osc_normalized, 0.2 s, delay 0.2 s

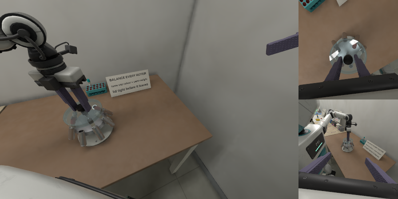R 369 -179 415, -4 87 -48, 100 0 -8, 128. L 340 354 174, 0 0 -100, 17 -99 0, 44. Base. Camera 150 21 474, 70 18 -69, 25 -97 0

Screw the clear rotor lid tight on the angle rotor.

[0.000, 0.000, 0.000, 0.000, 0.000, 0.000, -1.00, 0.000, 0.000, 0.000, 0.000, 0.000, 0.644, 0.32, 0.000, 0.000, 0.000]
